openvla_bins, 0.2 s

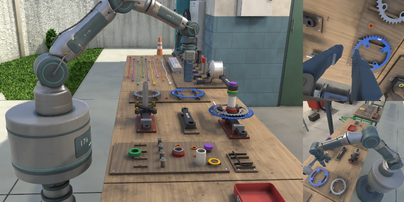R 179 -110 1595, -1 96 28, -6 -28 96, 30. Base. Camera 513, 0 -95 -32

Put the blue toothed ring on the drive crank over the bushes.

139 149 149 128 130 129 84 128 128 128
